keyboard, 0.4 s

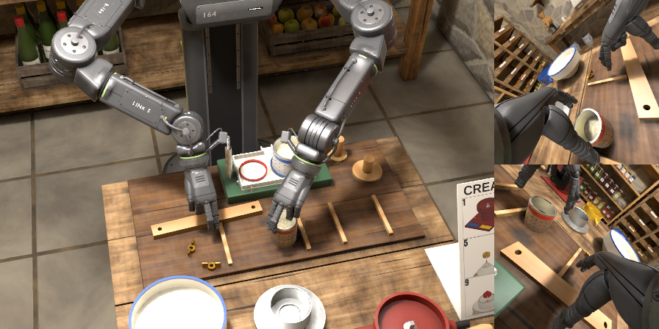R -94 1196 1019, -2 100 7, 30 7 -95, 81, tips 13 -11 103, 20 90 104, 5 90 105, -9 33 57, -18 33 52. L 79 1161 975, 0 100 0, 60 0 80, 81, tips 13 9 104, 20 -88 105, 5 -88 106, -9 -34 55, -18 -33 50. Base. Camera 1258, 0 72 70, 100 0 0

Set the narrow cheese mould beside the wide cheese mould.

R> ring 0 0 -2 little 1 -1 -1 L> a1 f14 x9 thumb 0 -5 1 index 0 5 1 middle 0 5 0
